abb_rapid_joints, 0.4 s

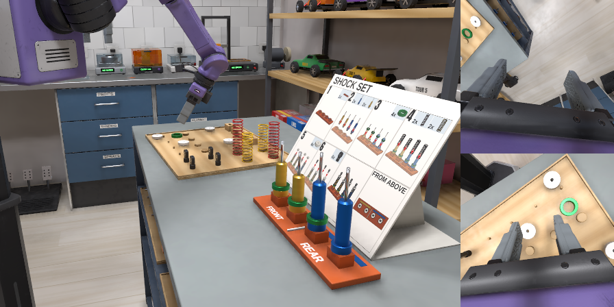R joints 117 -11 -16 88 75 -73 44, 488 -189 915, -22 45 -87, 90 44 -1, 52. L joints 155 13 23 102 -4 -72 49, 490 166 1153, 0 0 -100, 0 100 0, 94. Torso joints 836. Base. Camera -593 -950 1220, 83 45 -31, 48 -88 0
T_ROB_R: MoveAbsJ [116.8,-11.3,-16.2,88.0,74.9,-72.7,43.5], vmax, fine, tool0;
T_ROB_R: g_MoveTo 51.9;
T_ROB_L: MoveAbsJ [155.1,13.3,23.0,101.8,-4.0,-72.2,48.6], vmax, fine, tool0;
T_ROB_L: g_MoveTo 94.0;
Set_torso [836.1];
Set_base [0.0,0.0,0.0];

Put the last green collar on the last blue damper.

T_ROB_R: MoveAbsJ [108.1,-10.8,-9.3,73.8,70.7,-66.8,55.7], vmax, fine, tool0;
T_ROB_L: MoveAbsJ [155.1,13.2,23.1,101.8,-3.9,-72.2,48.7], vmax, fine, tool0;
